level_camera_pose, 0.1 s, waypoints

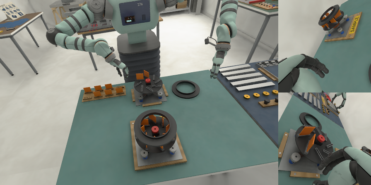R -147 503 713, 0 100 4, 87 2 -48, 21, tips 13 23 104, 20 56 105, 5 56 105. L 338 470 621, 0 100 0, 38 0 93, 46, tips 13 -10 104, 20 -68 105, 6 -69 105. Base. Camera 644, -7 67 74, 99 10 0
R463626428500600504587502452021t500500500i500500500m500500500 L584618405500600500538500593046t500500500i500500500m500500500 B500500500

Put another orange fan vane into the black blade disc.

R456631426500600502540502408021t500501500 L585618405500600500539500592046t502501500i500499500m499499500
